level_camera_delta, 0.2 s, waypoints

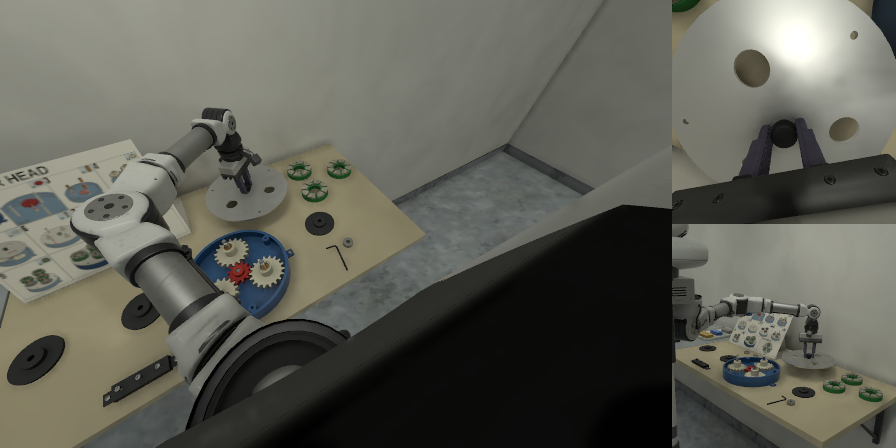R -304 521 565, -1 100 0, -19 0 -98, 29. Base. Camera 603, 0 79 61, 100 0 0

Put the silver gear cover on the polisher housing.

R505466459500500500471 B500500500
